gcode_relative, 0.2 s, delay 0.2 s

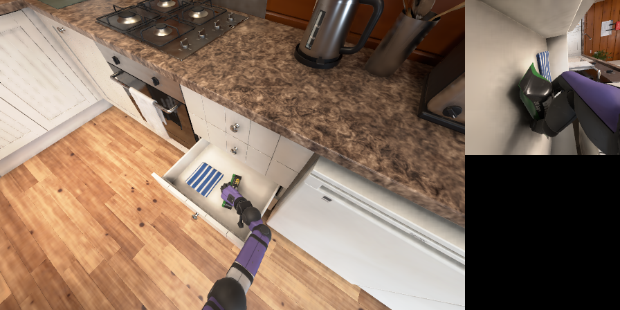R 503 232 20, 59 28 -76, -27 95 15, 42, tips 13 13 123, 21 68 123, 4 71 122, -13 70 120, -28 66 108. Base. Head 36 58. Camera 256 40 880, 43 31 -85, 59 -81 0

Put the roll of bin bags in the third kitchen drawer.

G91 G1 X0.0 Y0.0 Z0.0 A0.0 B0.0 C0.0 S51.4
M100 (thumb) 0.1 -3.4 0.1
M100 (index) 0.6 3.4 0.0
M100 (middle) 0.0 3.7 -0.1
M100 (ring) -0.1 3.4 0.9
M100 (little) 0.0 3.0 0.0
